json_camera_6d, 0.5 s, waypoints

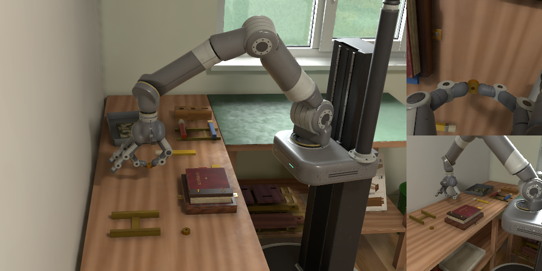R -190 103 1723, -4 90 42, -97 6 -22, 16, tips 0 -22 158, 30 122 159, 0 17 160, -30 126 156. Base. Camera 913, 3 -91 -42
{"arm": {"position": [-0.190, 0.103, 1.723], "rotation": [0.224, 0.422, -0.878, -0.974, 0.059, -0.220], "gripper": 0.016, "thumb": [0.000, -0.022, 0.158], "index": [0.030, 0.122, 0.159], "middle": [0.000, 0.017, 0.160], "ring": [-0.030, 0.126, 0.156]}, "base": [0.000, 0.000, 0.000]}

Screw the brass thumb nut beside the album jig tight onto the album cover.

{"arm": {"position": [-0.112, 0.102, 1.680], "rotation": [0.880, 0.228, -0.416, -0.473, 0.359, -0.805], "gripper": 0.002, "thumb": [0.000, -0.004, 0.147], "index": [0.030, 0.122, 0.159], "middle": [0.000, -0.011, 0.141], "ring": [-0.030, 0.126, 0.156]}, "base": [0.000, 0.000, 0.001]}
